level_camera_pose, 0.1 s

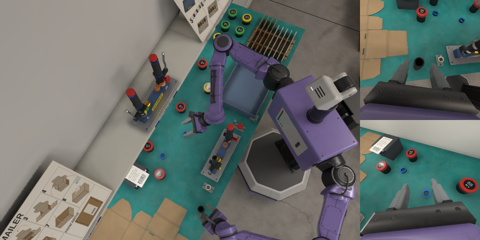R -115 1428 467, -74 66 -11, -15 0 99, 56. L -31 1424 60, -46 77 45, 70 0 72, 54. Base. Camera 1556, -9 94 34, 99 10 0
R471857367426566489485500599056 L492856265454577545570500572054 B500500500

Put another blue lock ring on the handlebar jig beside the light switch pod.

R472869370426565482476500597056
